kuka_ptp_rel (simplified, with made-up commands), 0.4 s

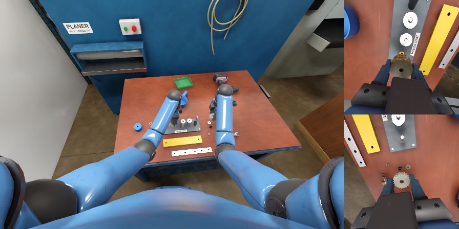R joints 7 27 85 0 -112 -103, 580 -276 147, -1 0 -100, 99 11 -1, 44. L joints -25 32 71 0 -103 -58, 572 -15 119, 0 0 -100, -99 -11 0, 55. Torso joints 830. Base. Head 0 55. Camera 102 0 845, 57 0 -82, 0 -100 0

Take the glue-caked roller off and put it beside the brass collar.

R: PTP_REL {A1 -0.11, A2 -0.10, A3 0.28, A4 -0.05, A5 -0.14, A6 0.09}
R: GRIP(34.4)
L: PTP_REL {A1 2.58, A2 -4.10, A3 14.13, A4 0.06, A5 -9.99, A6 -2.52}
L: GRIP(45.4)
